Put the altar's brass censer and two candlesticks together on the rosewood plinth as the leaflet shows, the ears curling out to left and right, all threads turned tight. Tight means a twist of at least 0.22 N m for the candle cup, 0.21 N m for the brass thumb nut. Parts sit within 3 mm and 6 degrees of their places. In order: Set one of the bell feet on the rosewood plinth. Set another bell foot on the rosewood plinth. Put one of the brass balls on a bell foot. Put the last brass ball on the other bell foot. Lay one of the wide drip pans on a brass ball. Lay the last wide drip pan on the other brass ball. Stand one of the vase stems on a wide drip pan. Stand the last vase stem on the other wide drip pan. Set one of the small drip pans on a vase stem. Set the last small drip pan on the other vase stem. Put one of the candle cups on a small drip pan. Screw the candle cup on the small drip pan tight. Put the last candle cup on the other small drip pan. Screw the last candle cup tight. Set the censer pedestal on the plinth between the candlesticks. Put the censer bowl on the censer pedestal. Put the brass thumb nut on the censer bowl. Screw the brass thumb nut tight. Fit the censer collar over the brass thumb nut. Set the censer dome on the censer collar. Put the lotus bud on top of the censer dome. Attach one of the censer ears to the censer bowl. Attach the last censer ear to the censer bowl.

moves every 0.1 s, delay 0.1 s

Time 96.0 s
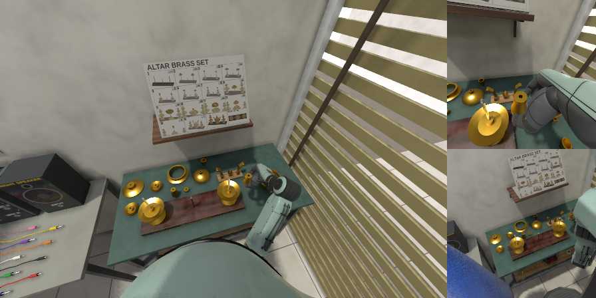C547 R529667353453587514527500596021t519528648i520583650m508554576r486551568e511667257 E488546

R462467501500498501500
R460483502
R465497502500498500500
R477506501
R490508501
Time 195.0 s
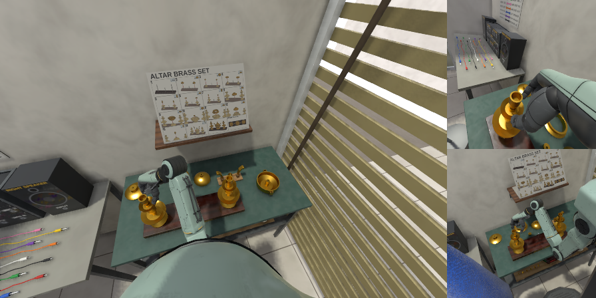C547 R418665329480594472418500557028t520525649i519593650m508552586r487548576e484664268 E488546

R496500508i501496500
Ri500502501m500501501
Ri499504501
hold
hold
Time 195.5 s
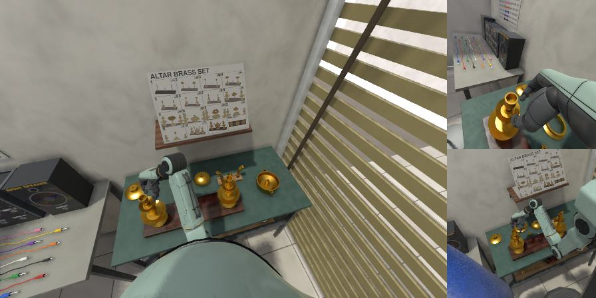C547 R417666333481594472418500557024t520526649i520586650m508552589r487548579e483663271 E488546

hold
hold
R485499500
R472498499
R474499494
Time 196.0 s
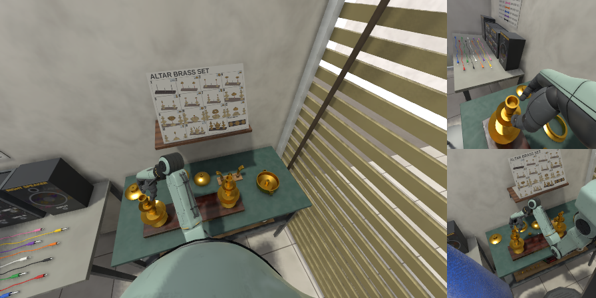C547 R412665333480594472418500557024t520526649i520586650m508552589r487548579e481663272 E488546

R482500488
R483500487t504507500
R482501489t506512500
R489501488t505515499
R501500486t503514499
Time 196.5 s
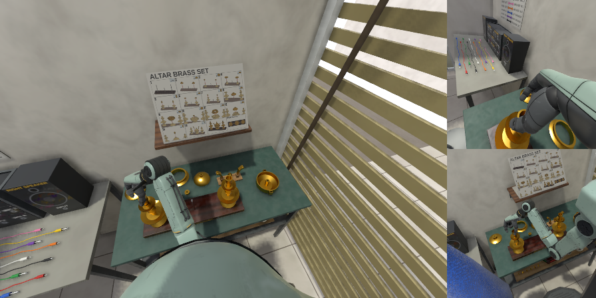C547 R402665327481594472418500557029t520521649i520586650m508552589r487548579e477663271 E488546

R520500490t501506499
R532500497t499498500
R528500506t498495500
R519500512
R517501514i499493499
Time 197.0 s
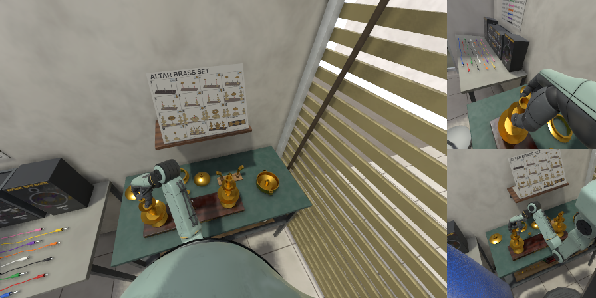C547 R413665325480594472418499557027t520527648i520595651m508553589r487548579e482665267 E488546

R518501512i500488499
R512500512i501486498
R500499513i501486498
R481500510
R468501503i500501501
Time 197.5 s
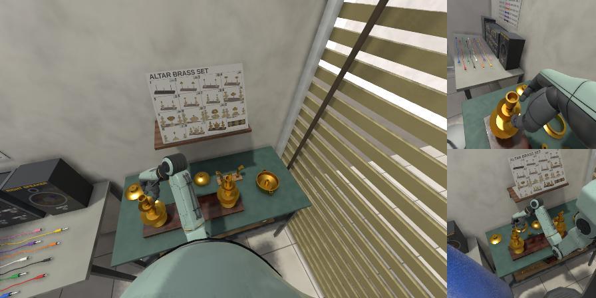C547 R416665333480594472418500557022t520526648i520582649m508553589r487548579e482664271 E488546

R471500494i500504501
R482500488i499504501
R484499487t505507500
R482500489t506512500
R488501488t506514500i500501500
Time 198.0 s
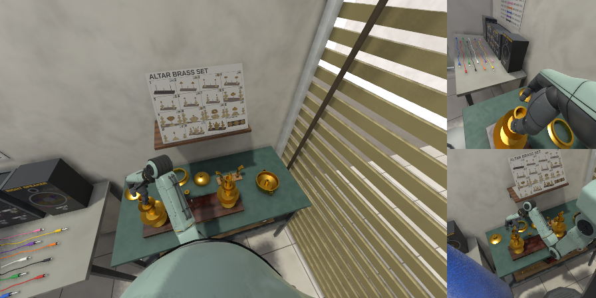C547 R404665328481594472418500557033t518516649i520585650m508553589r487548579e477663271 E488546

R501501486t503514499
R520500490t501506499
R532499497t499499500
R528499506t498496500
R518500512t498496500
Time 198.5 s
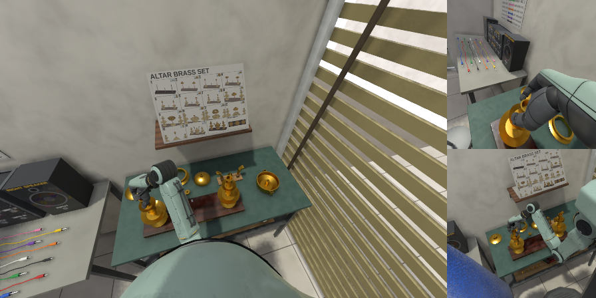C547 R411665324480594472418499557022t521529648i520590651m508553589r487548579e481665266 E488546

R517501514i499492499
R518501511i499489499
R512500512i500487498
R500499514i501486498
R481500510i501493499
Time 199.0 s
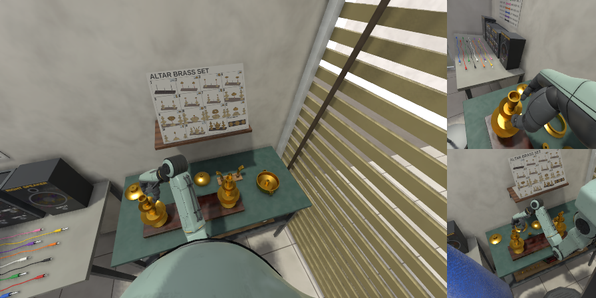C547 R417665331480594472418500557023t520527648i520585649m508552589r487548579e483664269 E488546

R468501502i500501501
R471501494i499504501
R482500488
R484499487t505507500
R482500489t507511500i500501500
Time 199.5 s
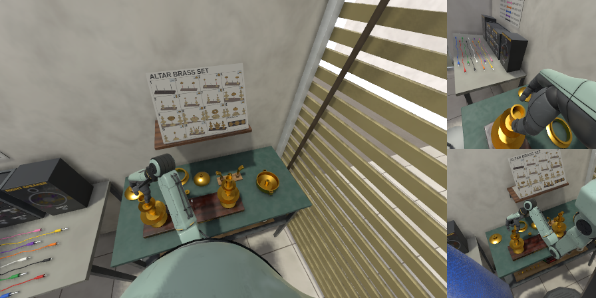C547 R406665330481594472418501557033t515517649i520585650m508553589r487548579e478663272 E488546

R488501487t507514500
R500501486t504514499
R519500490t501505499
R532499497t498498500
R529499506
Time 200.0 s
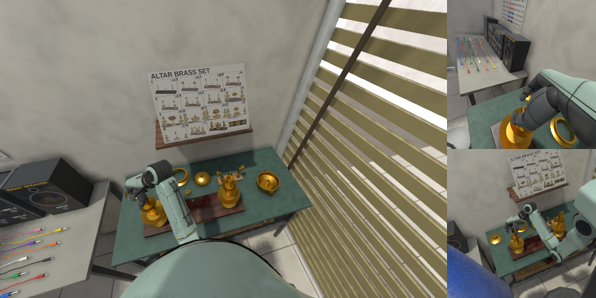C547 R408665324481594472418500557020t522530648i520586650m508553589r487548579e480664267 E488546

R519500512t498496500
R516501514t499498500i499492499
R518501511i499488499
R512500512i500486498
R500499514i501486498
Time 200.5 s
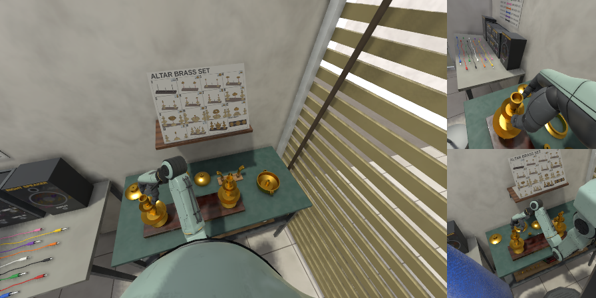C547 R418666329480594472418500557027t520526649i519592650m508553589r487548579e484665268 E488546

R481500510
R468501503i500501501
R471501494i500504501
R482500488
R484499487t505508500
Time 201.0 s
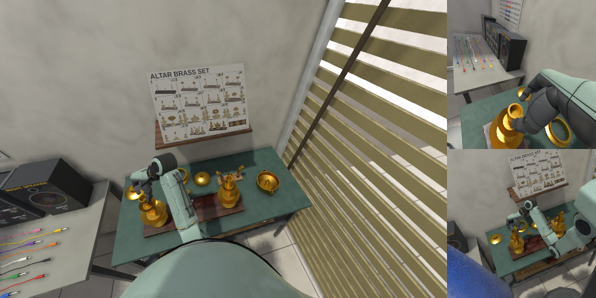C547 R408666331481594472418501557032t514518649i520584650m508553589r487548579e479662272 E488546

R482500488t506512500i499501500
R488500487t506515499
R500501486t503514498
R520500491t501505499
R533499497t499498500
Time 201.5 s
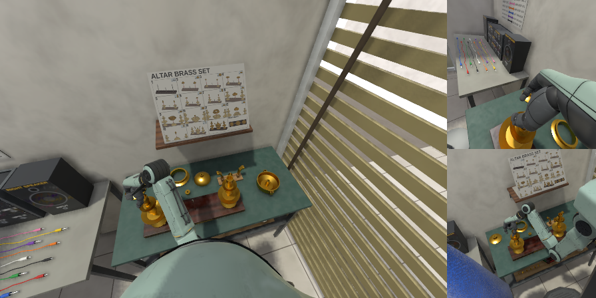C547 R405666324481594472418500557019t521531648i520586650m508553589r487548579e480664268 E488546

R529499506t498495501
R518501512
R516502514
R518501511i500488499
R511500512i501487499
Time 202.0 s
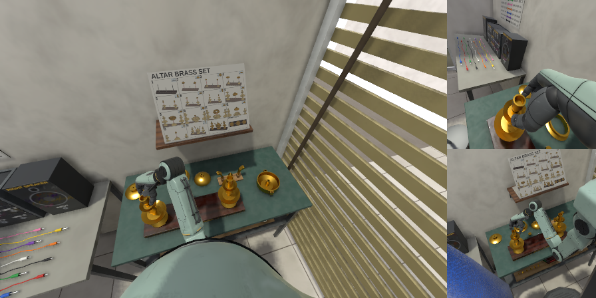C547 R416666328480594472418499557028t520527649i519595651m508553589r487548579e485665268 E488546

R500499513i501486499
R495499509
R496501504i500501500
Ri500504500
hold
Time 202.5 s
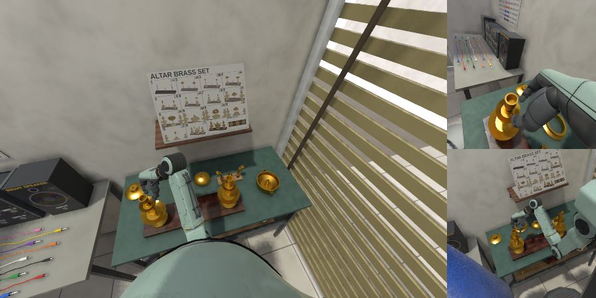C547 R417666333481594472418500557022t520526649i520583650m508553589r487548579e484663271 E488546

hold
Ri499501500
hold
hold
Ri500501500
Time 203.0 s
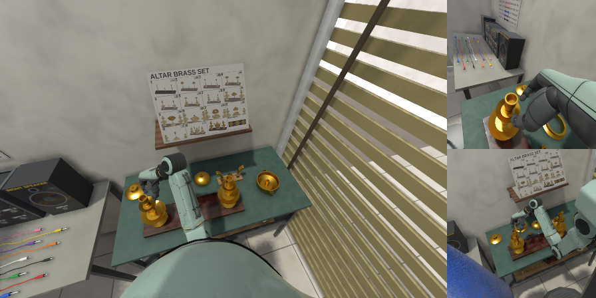C547 R417666333480594472418500557024t520526649i520585650m508553589r487548579e483663271 E488546

hold
R498499500
R485500500
R473501499
R475500494
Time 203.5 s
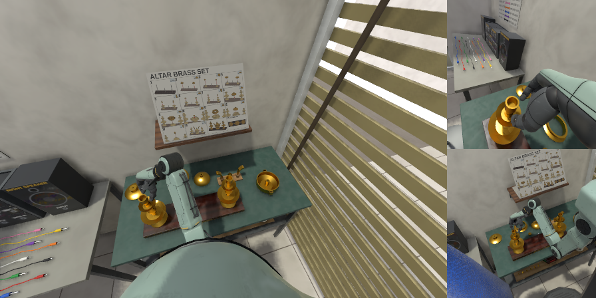C547 R412666333480594472418500557024t520526649i520586650m508553589r487548579e481663272 E488546

R482500488
R483500487t505507500
R482501489t507511499
R489500488t506515499
R501500486t503514498
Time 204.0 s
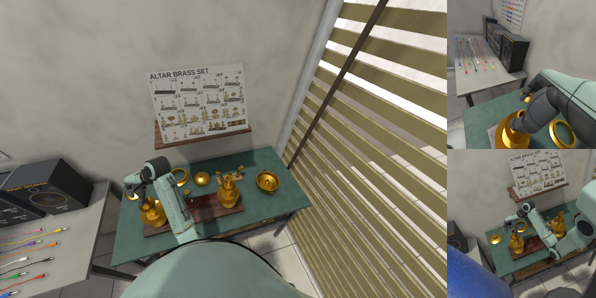C547 R402666327481594472418500557029t520521649i520586650m508553589r487548579e478663271 E488546

R520500490t500505499
R532500497t498498500
R528500506t498495501
R519501512t498496501
R517501514i499493499
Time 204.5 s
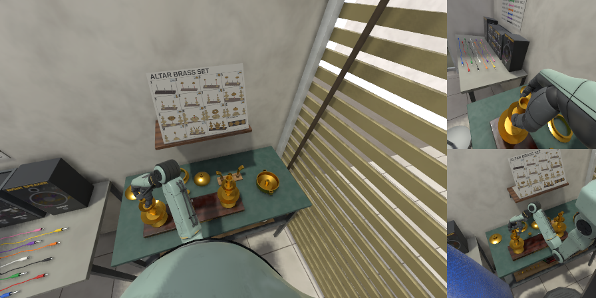C547 R413665325480594472418499557027t520527648i520595651m508553589r487548579e483665266 E488546

R518501512i499488499
R512500512i500486499
R500499513i501486499
R481500509
R468501503i500501500
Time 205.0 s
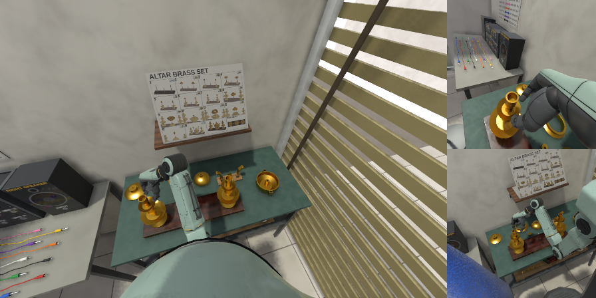C547 R416665333480594472418500557022t519526649i520582650m508553589r487548579e482664271 E488546

R471500495i499504501
R482500488i499505501
R484500487t505507500
R482501488t507512500
R488501487t506514499
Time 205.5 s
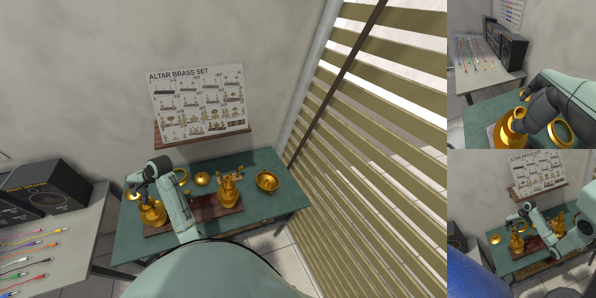C547 R404666329481594472418500557034t517516649i519586650m508553589r487548579e477663271 E488546

R500500486t504514498
R520500491t501505499
R533499497t499498500
R528499506t498496501
R518501512t498496501
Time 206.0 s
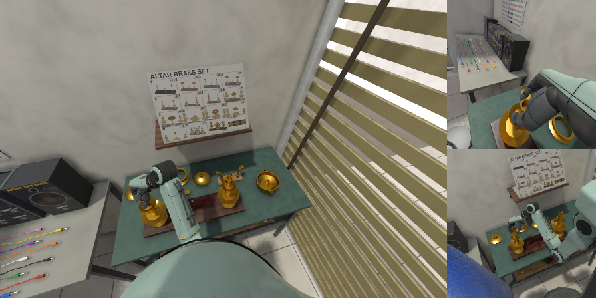C547 R411665324480594472418499557023t521529648i520590651m508553589r487548579e481665266 E488546

R517502514i500492498
R518501511t499499500i500488498
R512499512i501486498
R500499514i501487499
R481500510i501493499
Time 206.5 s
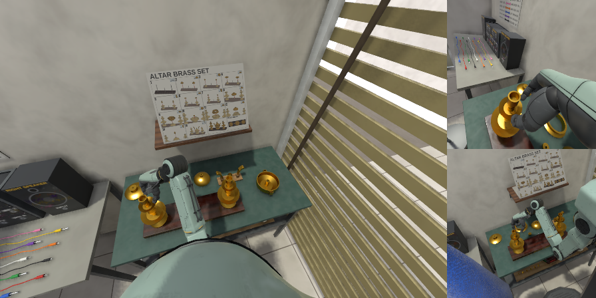C547 R417666331480594472418500557023t519526649i520585649m508553589r487548579e483664269 E488546

R468501502i500501500
R472500494i499504501
R482500488
R484499487t505507500
R482500489t507512500i500501500
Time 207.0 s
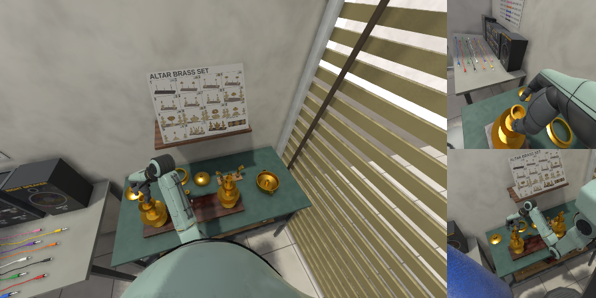C547 R407666330481594472418501557033t514517649i520585650m508553589r487548579e479663271 E488546

R488500488t506514499
R501501486t504514498
R520500490t501506499
R532499497t499498500
R528499506t498496501
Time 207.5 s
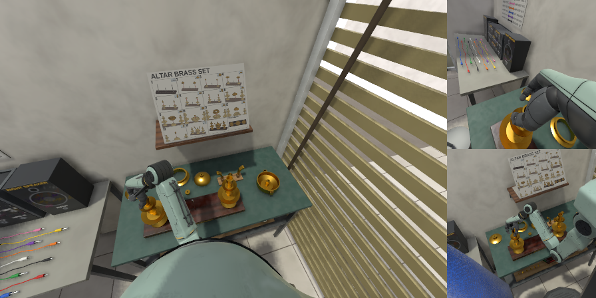C547 R408666324480594472418500557019t522531648i520586650m508553589r487548579e481665267 E488546

R518501512t498496501
R516502514i499492499
R518501511t499499500i499488499
R512500512i500487499
R500499514i501486498
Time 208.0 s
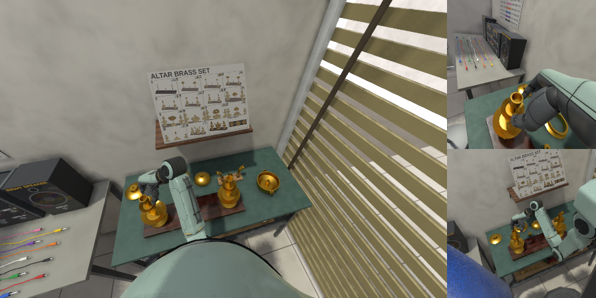C547 R418666329480594472418500557026t520526649i519592651m508553589r487548579e484665267 E488546

R481500510i501493499
R468501502i500501500
R471500494i499504501
R482500488
R484499487t505507500
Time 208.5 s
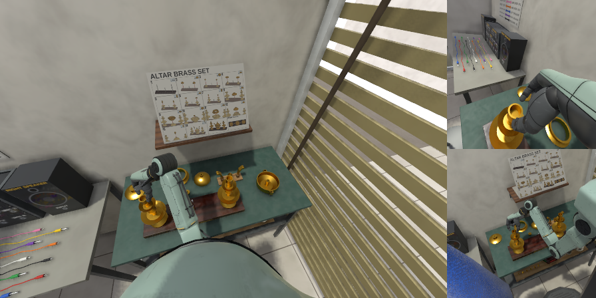C547 R408666331481594472418501557032t514518649i520585650m508553589r487548579e480663272 E488546

R482500489t507512500i500501500
R488500488t506514499
R500501486t504514498
R519501490t501506499
R533499497t499498500
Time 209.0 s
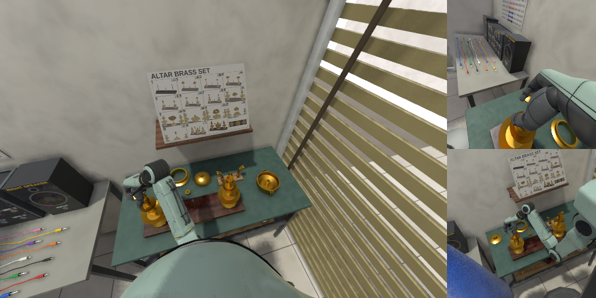C547 R404666325481594472418500557021t522529648i520586650m508553589r487548579e480664268 E488546

R529499506t498496501
R518501512t498496501
R516501513
R518501511t499499500i499489499
R511499512i500486498
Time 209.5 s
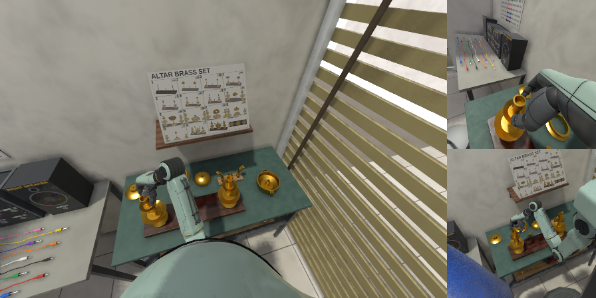C547 R417666328480594472418499557028t520526649i519595651m508553589r487548579e485665267 E488546

R501497513i501486498
R495498510i501491499
Ri500501500
Ri499504501
Ri499505501
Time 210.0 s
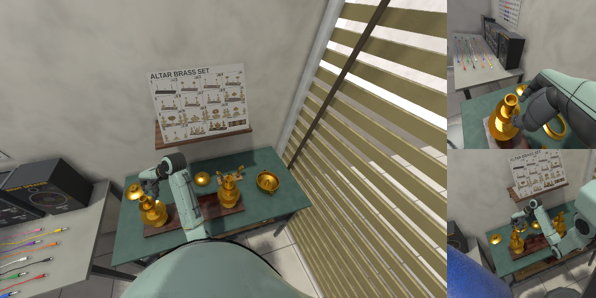C547 R417666333481594472418500557022t520526649i520582649m508553589r487548579e483663271 E488546

R502499499
hold
hold
hold
hold
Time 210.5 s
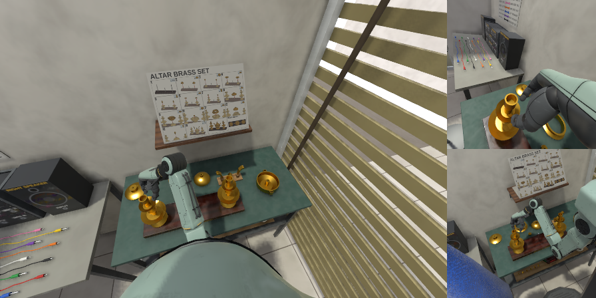C547 R417665333480594472418500557024t520526649i520586650m508553589r487548579e483663271 E488546

hold
R488501498
R475502495
R474502492
R479501489
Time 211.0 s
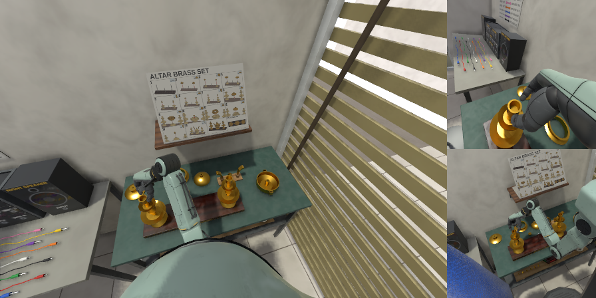C547 R410666331481594472418500557026t518524649i520586650m508553589r487548579e481663271 E488546

R480500489
R481500490t504509499
R493500490t503511499
R509500489t502510499
R520500494t500502500
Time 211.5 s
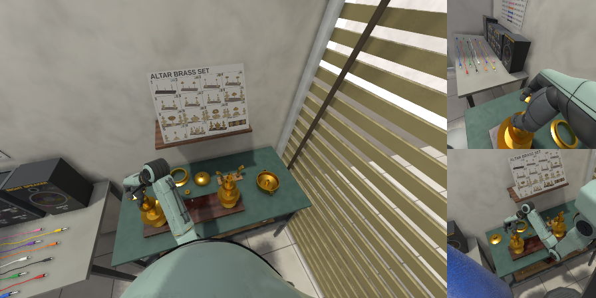C547 R404666325481594472418500557023t520527648i520586650m508553589r487548579e479663269 E488546

R525500502t499498500
R524499508
R520501511
R519501511i500495499
R519501510i500491499
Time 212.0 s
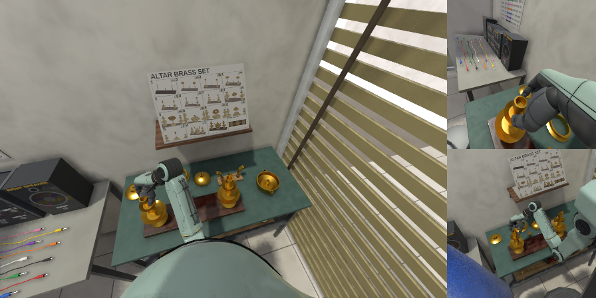C547 R415666328480594472418499557028t520526648i519594651m508553589r487548579e484665267 E488546

R508500510i501489498
R493499511i501490498
R480500505i500496499
R474501497i500501501
R476500492i500503501
